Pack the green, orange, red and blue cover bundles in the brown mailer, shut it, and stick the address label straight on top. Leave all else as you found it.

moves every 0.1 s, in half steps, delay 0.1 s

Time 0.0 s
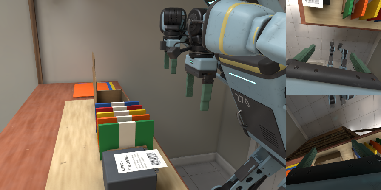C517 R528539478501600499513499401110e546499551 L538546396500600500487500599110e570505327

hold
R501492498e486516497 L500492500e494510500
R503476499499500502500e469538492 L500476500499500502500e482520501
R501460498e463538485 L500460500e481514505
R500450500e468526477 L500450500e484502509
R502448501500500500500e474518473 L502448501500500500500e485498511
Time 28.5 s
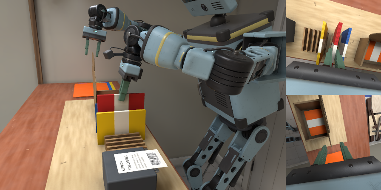C517 R435530520489595472405481474041e497499583 L481554427474596493475501597009e554521385

L540402518491520505500e509450493
L535416527487526506500e507444499
L517442543484534509500e496446511
L500464558480540512500e486458520
L487486570478544511500
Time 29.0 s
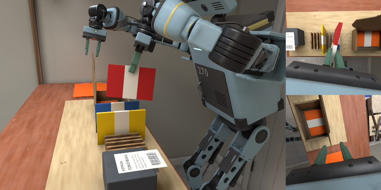C517 R435530519489595472405481474041e497499583 L489532436466593489499511599009e555507385

L479492575478548513500
L475496578478548513500
L475496578478548513500
L475500578477550515500
L475506578477550515500e471494540
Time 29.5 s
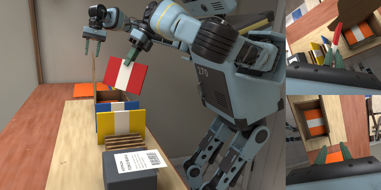C517 R435530520489595472405481474041e497500583 L483531456450586489539534585009e546503395

L474520580478548513500e470500542
L470534581478548513500e468518543
L468548580478548513500
L469552578480548513500
L471552577480546513500
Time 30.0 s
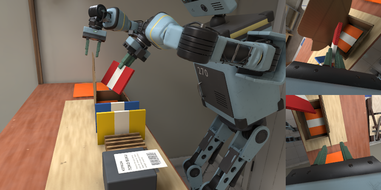C517 R435530520489595472405481474041e497500583 L475539478437577497566556550009e538506406

L474548571480542512500
L480538555486532509500
L487524533491520507500
L494512515497510503500
hold
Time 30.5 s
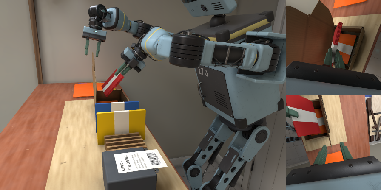C517 R435530520489595472405481474041e497500583 L470550493431572507572567520009e533512415

hold
hold
L493512497499500502500
L485528494
L478546491e499520502
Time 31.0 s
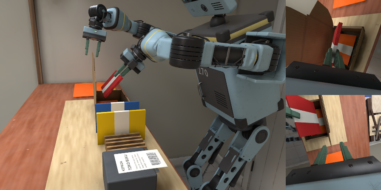C517 R435530520489595472405481474041e497500583 L468552493431572508572567520009e532513415

L473558491e499526502
L477556493
L484546496
L490524498
L496516499500500500515
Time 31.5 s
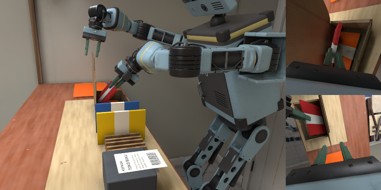C517 R435530520489595472405481474041e497499583 L463565491431572508572567520009e532520416

hold
hold
hold
L500502500
L504510500
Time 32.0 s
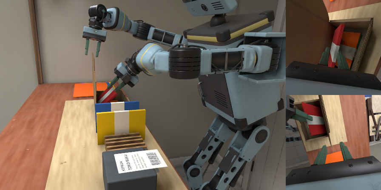C517 R435530520489595472405481474041e497499583 L462566491431572508571567520024e532521416

L508520501
L512530503
L514536503
L513532505
L509524504
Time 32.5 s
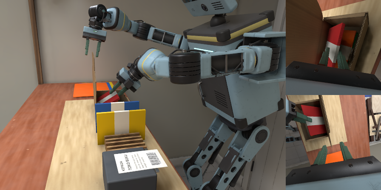C517 R435530520489595472405481474041e497499583 L465573492431572508571567520025e532525416

L506512502
L502504501
hold
hold
L506492500
L514482501
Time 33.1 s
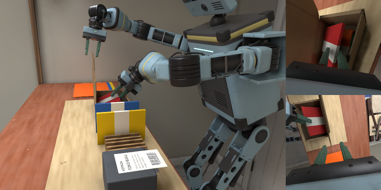C517 R435530520489595472405481474041e497499583 L466576492431572508571567520024e532527416

L523466501501496498500e500476494
L532452496503490497510e502468490
L535438477510480496500e506468479
L532432457516468491500e512470470
L524436441520460488500e515474467
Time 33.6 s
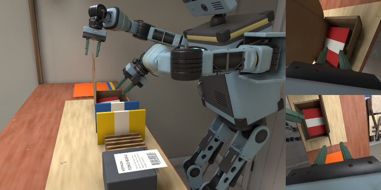C517 R435530520489595472405481474041e497499583 L473565490431573505571565528034e533521413

L518444434520454487500
L511466434521450485500
L503480439523450485500
L498490439523450485500
L500494442522450487500
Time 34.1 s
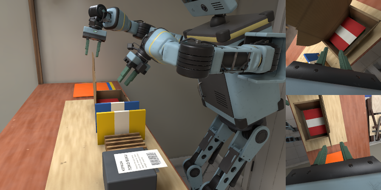C517 R435530520489595472405481474041e497500583 L477553473441581493557547568034e537517405

L500494442522450487500
L500494442522450487500e512500481
L500494442522450487500e514498480
L501494444522452487500
L500500442523452485500
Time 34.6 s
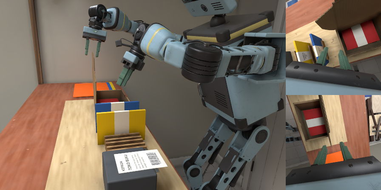C517 R435530520489595472405481474041e497499583 L477551458457589488522524595034e541518400

L498510441522454487500
L496518440520456488500
L493524443519460490500
L494524455514470493500
L495516470509482495500
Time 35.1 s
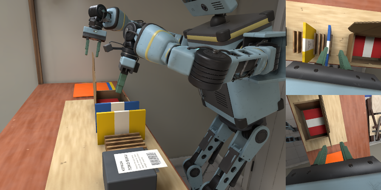C517 R435530520489595472405481474041e497499583 L476554442472596492481503598034e545523394

L497508486
L500502496500498500500
hold
L500500500500500500500
L500502500
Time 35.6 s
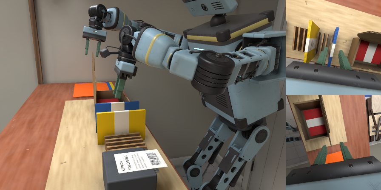C517 R435530520489595472405481474041e497499583 L476556437475597493473500596034e546524393

L500512500
L499526502
L502540501
L502546501e507516494
L500538500
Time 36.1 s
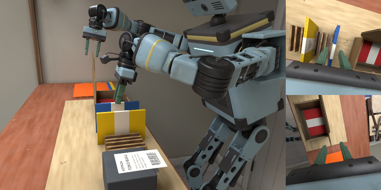C517 R435530520489595472405481474041e497499583 L476563438475597493473500596034e547527393

L500526500500502500500
hold
L500504500
hold
L500500500500500500466
hold
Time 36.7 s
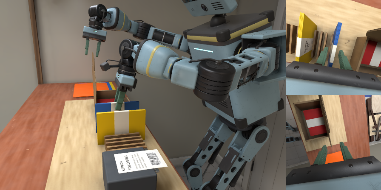C517 R435530520489595472405481474041e497499583 L476568438475597493474500597034e548529392

hold
hold
hold
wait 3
L500486500
L502470501
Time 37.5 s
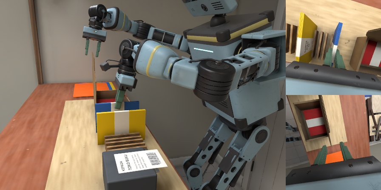C517 R435530520489595472405481474041e497499583 L476568438475597493474500597009e548529392

L507442503
L517422505497504501500
L529414507491516505500
L539422511488526508500
L539438520483536510500
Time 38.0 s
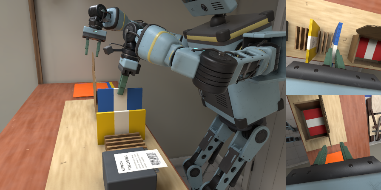C517 R435530520489595472405481474041e497499583 L480552439473596492479502598009e548522391

L535456536478544511500e504468495
L523474556476548512500
L511488575478550513500
L501498589478550513500
L495502595478550513500
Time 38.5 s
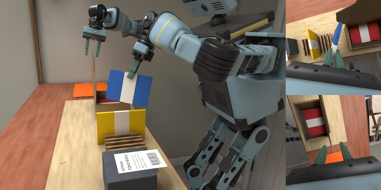C517 R435530520489595472405481474041e497499583 L487541451458590488518521596009e546515393

L488506590478550513500
L480510582478548513500e471486546
L472514571477548515500e476492540
L464514563477550515500e480498535
L461518560478550513500e483502532
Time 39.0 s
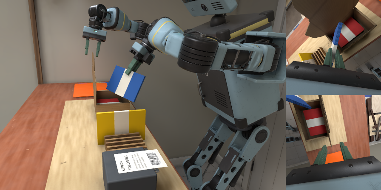C517 R435530520489595472405481474041e497499583 L483544474443581492554545571009e537513405

L459514559477548515500e486498531
L463518556478546513500
L465516551480544512500
L474512539486534509500
L483506526491522507500
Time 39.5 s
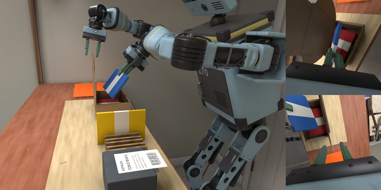C517 R435530520489595472405481474041e497499583 L472549490433574504571563530009e533513414

L492502510
L499500504499502502500
hold
hold
L491510496
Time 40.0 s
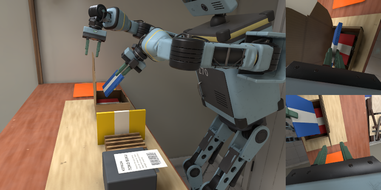C517 R435530520489595472405481474041e497499583 L470550493431572508572567520009e532514415

L483522495
L473538491
L471550493
L475548492
L483536495
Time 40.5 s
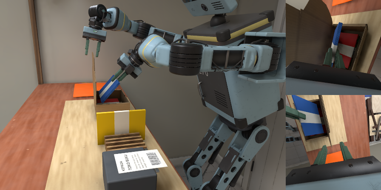C517 R435530520489595472405481474041e497499583 L465558492431572507572567520009e532519416

L491522496
L496516499500500500515e500502500
hold
hold
hold
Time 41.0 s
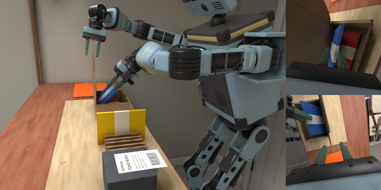C517 R435530520489595472405481474041e497499583 L462564491431572508572567520024e532521416

L501502498
L504512500
L510524502
L514536503
L516542504
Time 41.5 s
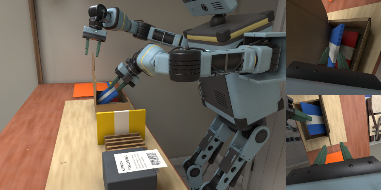C517 R435530520489595472405481474041e497499583 L464567491431572508572567520024e532523416

L515538506
L511528504
L506516502
hold
L500500500
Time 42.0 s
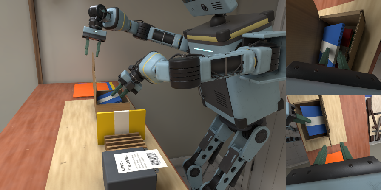C517 R435530520489595472405481474041e497499583 L467575492431572508572567520024e533528416

hold
L500498500
L506492500
L514482501
L523464503
L527446496501500496516e502464484
L523428479503502493500e510452470
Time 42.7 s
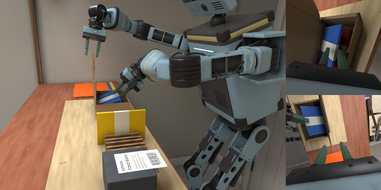C517 R435530520489595472405481474041e497499583 L469571493431572508572567520024e533526415

L514416460506502490500e519450458
L503412443509502484500
L494416429511502478500
L486422417512502475500
L480430410513504473500
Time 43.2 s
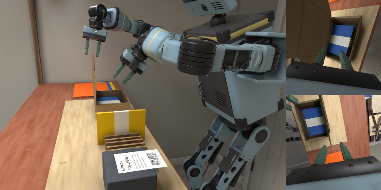C517 R435530520489595472405481474041e497499583 L472549480440579513580556523040e538514404

R500506500 L471442411513504473500
R501512503 L461456413515504474500
R500520504 L449478428515502474500
R501524507 L439498441512502475500
R501522507 L445508459508502480500
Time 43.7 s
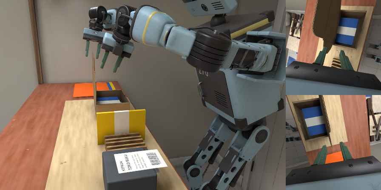C517 R435533520489595472405481474041e497501584 L463535457462589526591531526040e543510398

R500516504 L457510472505502487500
R502508501 L475506486502500494500
hold
L498500499
R500500500
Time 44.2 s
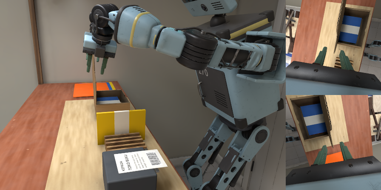C517 R436536521489595472405481474041e497503586 L454537451473591532595519526040e537510406

hold
R501508498501500496500 L499508502501500496500
R501518496503500493500 L500516506502500490500
R502532494503500486500 L498528510504500484500
R502540494506500481500 L497538514506500481500
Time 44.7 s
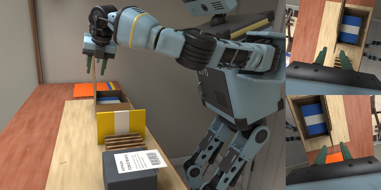C517 R436538520491596473405484474041e496503584 L454538451476592532595516526040e536510408

R501544492506502481500 L496542516505500483500
R502540490503500486500 L496538516503500488500
R503530493503500493500 L497528512501500492500
R503520497502500494500 L499520508502500494500
R501510498 L500512504
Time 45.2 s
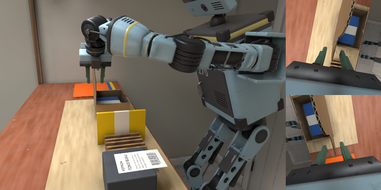C517 R436549518505597476404499474041e495508576 L453548455489593535596502526040e532514416

hold
hold
R500500500500500500460 L500498500500500500460
hold
hold
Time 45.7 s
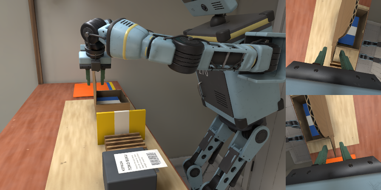C517 R436550518506597476404500474031e494508575 L453550456490593536596500526039e532515417

hold
hold
hold
hold
hold
R504500501500508500500 L500500500500490500500e502494490
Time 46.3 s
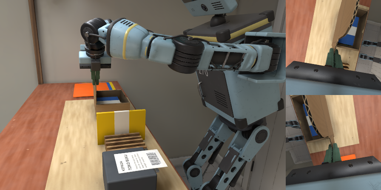C517 R436550518506597476404500474002e494508575 L453550456490593536597500526002e532515417

R506500500500520500500 L504500501500480500500
R509500499500532500500 L507500503500468500500
R511500500500540500500 L509500504501458498500
R512500498500546500500 L510500506501454498500
R512500498500548500500 L510500508501452498500
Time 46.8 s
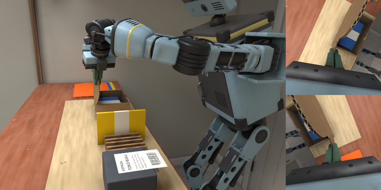C517 R438550518500597476400500500002e495508581 L454550456480593532586501551002e535515410

R512500496500548500500 L510500508501452498500
R512500496500548500500 L509500510499452497500e509486488
R510500496500548500500 L509500510499452497500
R510500496500548500500 L508500512499454497500
R509500493499548502500 L508500512501454498500
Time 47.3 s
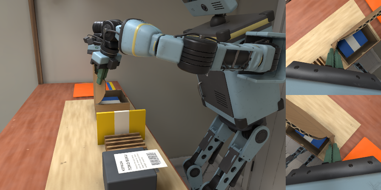C517 R442550518489597478410500544002e496507587 L457550459468592521555500584002e538513405

R509500493499548502500 L508500512500452500500
R511502494499548504500 L507500514499452502500
R511502494498548506500 L507502514499454504500e496484511
R513502494494546509500 L507502514500454506500
R513504494494546510500e506484511 L509504514501454509500
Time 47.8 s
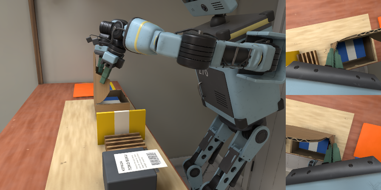C517 R445550516478596484438499579002e497505588 L459550462459591504513502599002e537511406

R517506496490544513500e506488513 L513506516499456513500
R519508497488542519500 L515508517500458517500
R522510498487540523500 L519510516499462523500
R524514499483536527500 L522514515500466528500
R525518501483526532500 L523518513497474533500
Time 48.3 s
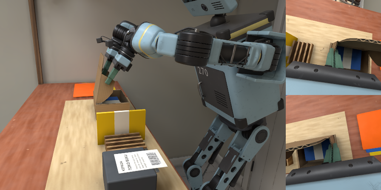C517 R450552514456589488473500596002e498503592 L463552466444581485474500596002e536509409

R528522505483518536500 L525524512496482537500
R529526507482510540500 L529528509493490540500e497520503
R529530507484504541500 L529532507490494541500e495522507
R527532507486502540500 L526534506488496540500e492530514
R524532505487500538500 L522534504489498539500e491536518
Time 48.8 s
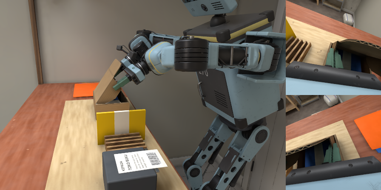C517 R457559516424563483483506598002e500510600 L470558469419552473464493593002e535515410

R518526503488498530500e499532504 L516528502492500531500e493530517
R514518501491498518500e496478483 L512520503494498519500
R508508501494498509500e496452483 L506512500496498509500
hold
R502500501
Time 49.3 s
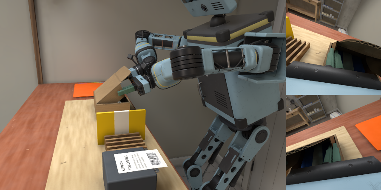C517 R461564516412543480482509598002e499512597 L473563470409531471467491594002e533521413

hold
R500500500500500500500
hold
hold
hold
R500500500500500500500
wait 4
R500500500500500500520
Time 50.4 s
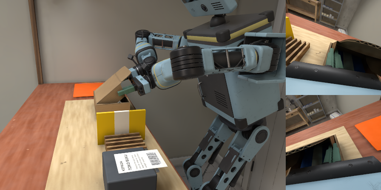C517 R461564516412543480482508598002e499511597 L473563470409530471467491594002e533521413

hold
hold
hold
R504498501499500497500
R514492503497498497500
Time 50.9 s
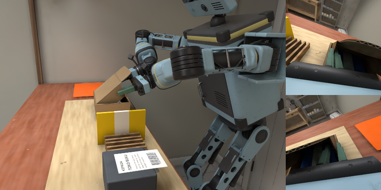C517 R461564516412543480482508598022e499511597 L473563470409530471467491594002e533521413

R526484506497498497500
R534480511495498491500
R527480517489498485500
R512486520478496474500e532486565
R498490521471494465500e544488578
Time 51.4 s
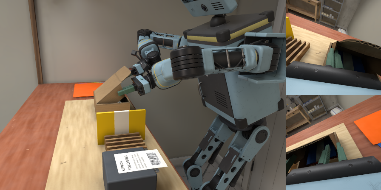C517 R468560519417549475481518597022e501509603 L473563470409531471467491594002e533521413

R491488522467494459500e552494581
R489488523465494458500e555500578
R489488523463494457500e554502569
R489484522465494458500
R491488522467492459500
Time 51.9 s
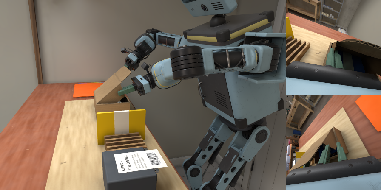C517 R466557526441565452490554584022e515508624 L473563470409531471467491594002e533521413

R490484520466494461500
R490484520466496461500
R491484516467494463513e519528518
R494486509468494461500e510534513
R498488499467494459500
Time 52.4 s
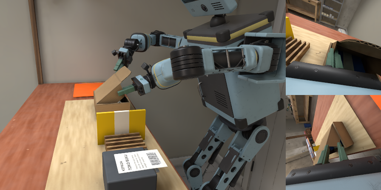C517 R463552531467562429510577562033e524511633 L473563470409531471467491594002e533521413

R504486480464492460500
R509486467462492459500
R512486464463494457500
R517484468465494458500
R527482481465494458500
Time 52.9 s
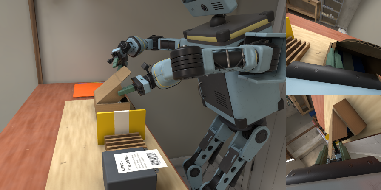C517 R465548525493542409539585536035e521519631 L473563470409531471467491594002e533521413

R536478497465494458500
R534480507472494467500
R525484508480496479500
R514492503489498489500
R504498500
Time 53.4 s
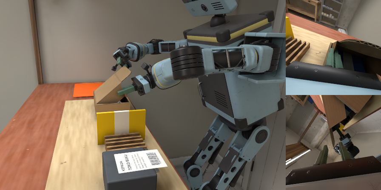C517 R473543525506518402561577517035e523526632 L473563470409531471467491594002e533521413

hold
hold
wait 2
R500502489
R500502474
R501504460498502499500
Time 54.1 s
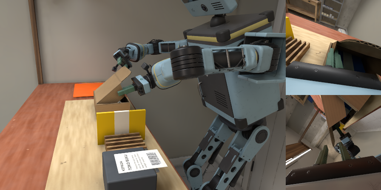C517 R473543523506517402562577517035e522526632 L473563470409531471467491594002e533521413

R501504453
R503506460
R502504473
R501502487
hold
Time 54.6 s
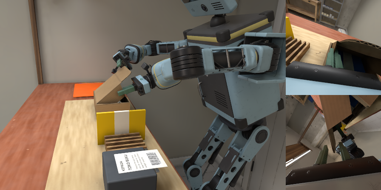C517 R473545513505516401562577516035e518528627 L473563470409531471467491594002e533521413

hold
R498500499500500500465
hold
hold
hold
hold
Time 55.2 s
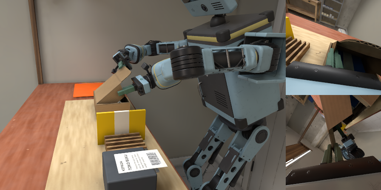C517 R473545513505516401562577516003e517528627 L473563470409531471467491594002e533521413

hold
hold
hold
L499502497501498498520
hold
hold
